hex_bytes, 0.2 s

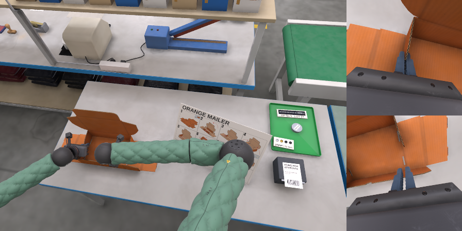R -311 1021 394, 3 96 26, 99 1 -15, 8. L -541 1095 506, 10 77 63, 99 0 -16, 2. Base. Camera 1125, -5 85 53, 100 6 0

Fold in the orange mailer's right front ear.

67D9387C87F57287FBFFF800800800800800800FF1800800800
